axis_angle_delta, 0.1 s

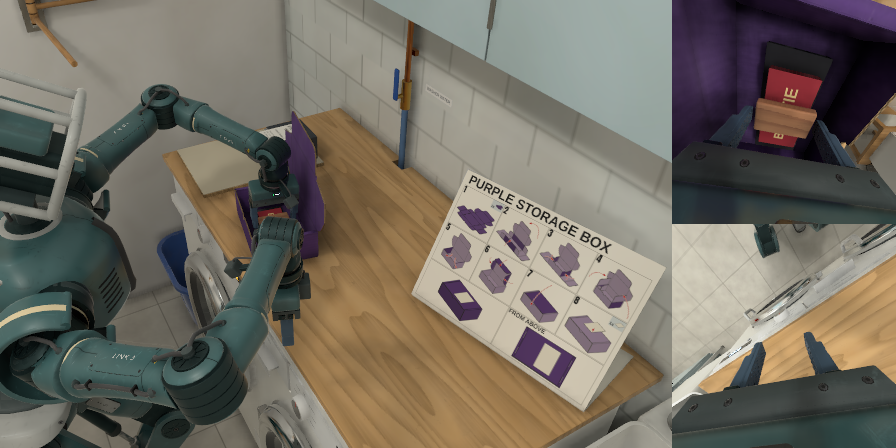R 418 -167 136, 0 0 -100, 17 99 0, 55. L 487 267 49, -1 17 -99, -100 -2 1, 84. Base. Camera 273 -947 980, 23 76 -61, 96 -29 0

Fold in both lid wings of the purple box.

right position: 1.0 1.7 0.4; rotation: 0.33 0.24 -0.91 6.0; gripper: 3.0
left position: 0.0 0.0 1.9; rotation: -0.27 -0.89 -0.35 0.1; gripper: 8.9
